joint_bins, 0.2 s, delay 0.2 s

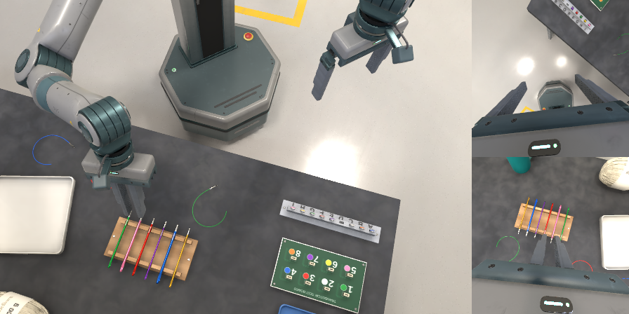R joints 55 54 -30 94 51 -105 55, 679 -534 957, 34 -19 -92, -61 -79 -6, 20. L joints 109 7 -94 66 -72 96 -120, 677 -16 1095, 0 0 -100, 0 -100 0, 128. Torso joints 654. Camera 947 -422 1775, -31 17 -94, 48 88 0

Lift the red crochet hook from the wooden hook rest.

127 125 126 122 123 133 128 40 128 128 128 128 128 128 128 255 128
